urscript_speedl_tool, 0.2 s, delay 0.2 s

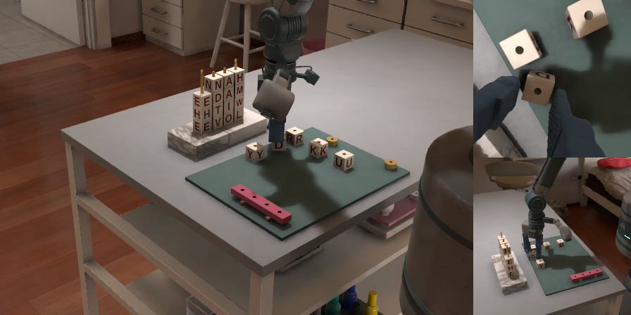R 101 632 1286, 0 100 0, -1 0 -100, 36. Base. Camera 679, 1 47 88, 100 -2 0

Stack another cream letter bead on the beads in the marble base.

speedl(in_tool([0.000, -0.006, 0.007, 0.00, 0.00, 0.00]), a=5)
rq_move(152)
set_base([0.000, 0.000, 0.00])
